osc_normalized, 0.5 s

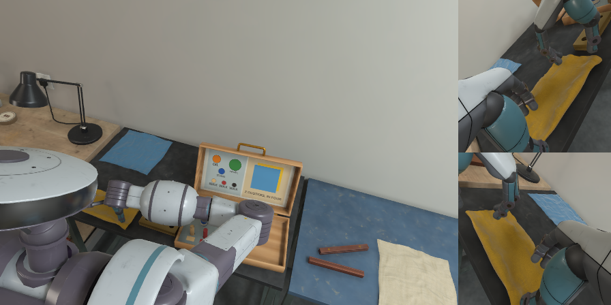R 504 161 60, -2 0 -100, 89 45 -1, 59, tips 21 18 154, 30 98 155, 6 98 155. L 495 346 61, 3 1 -100, -83 55 -2, 59, tips 21 -19 153, 30 -98 155, 6 -98 155. Base. Camera -163 -361 1096, 73 13 -67, 25 -97 8

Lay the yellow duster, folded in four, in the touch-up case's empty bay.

[0.146, -0.032, 0.002, 0.025, 0.030, 0.538, -0.03, 0.000, 0.000, 0.000, 0.000, 0.000, 0.000, 0.000, 0.000, 0.000, 0.028, -0.024, 0.004, 0.030, -0.033, -0.535, -0.04, 0.000, 0.006, 0.000, 0.000, 0.000, 0.000, 0.000, 0.000, 0.000, 0.000, 0.000, 0.000]
